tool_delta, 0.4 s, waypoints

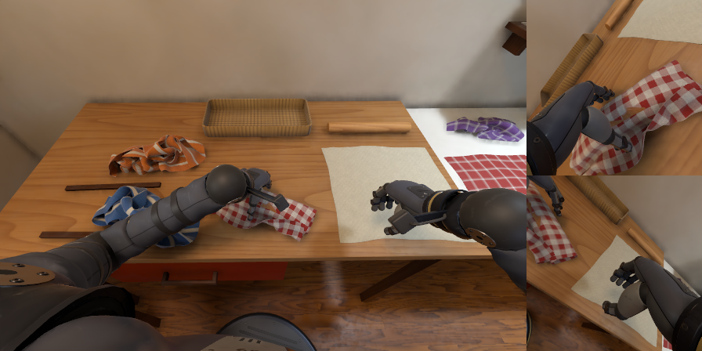R 261 446 232, 0 100 0, -11 0 99, 41, tips 15 19 124, 21 74 125, 4 75 125, -12 75 121, -28 77 109. L -11 532 332, 0 100 0, -40 0 -92, 96, tips 15 9 124, 21 -102 126, 3 -102 126, -13 -103 122, -28 -100 105. Base. Head 15 52. Camera 1409, 0 79 62, 100 0 0

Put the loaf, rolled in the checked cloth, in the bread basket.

R500500500t500499500i500501500m500500500l500500500 L500500517500500500499t500500500i500499500m500500500r500500500l500498499 B500500500
